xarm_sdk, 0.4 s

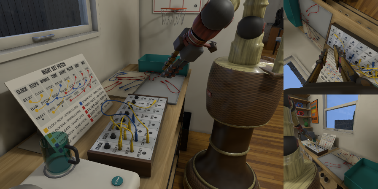R 534 317 1095, 33 -59 -74, -3 77 -63, 24. Base. Camera 687 1012 1318, -7 -90 -42, -100 8 0
arm.set_servo_cartesian([534.1, 316.6, 1094.5, -139.4, 13.6, -166.5])
arm.set_gripper_position(155)
base.move(0.0, 0.0, 0.0)

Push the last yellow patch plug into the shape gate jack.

arm.set_servo_cartesian([542.4, 260.3, 1090.0, -161.5, 20.9, -212.4])
